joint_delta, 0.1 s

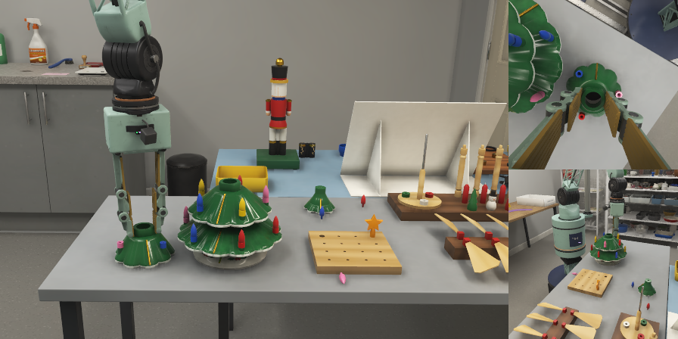R joints -10 27 135 -1 18 135, 545 92 78, 0 0 -100, -83 55 0, 44. Torso joints 16. Base. Camera -134 -677 513, 78 55 -30, 58 -81 1

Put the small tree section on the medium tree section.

R500494499501506499490 B500500500
